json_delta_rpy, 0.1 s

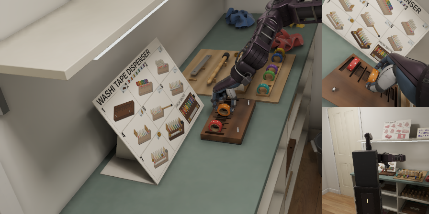R 517 -107 69, 3 11 -99, 96 -27 0, 24, tips 13 13 104, 13 62 105, 5 38 53, -9 35 47, -18 35 43. Base. Camera 488 992 785, 18 -83 -53, -98 -12 -14

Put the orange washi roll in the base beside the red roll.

{"arm": {"position": {"x": 5.8, "y": 8.7, "z": -3.3}, "rotation": {"roll": -0.2, "pitch": 0.2, "yaw": 0.1}, "grip": 0.11}}
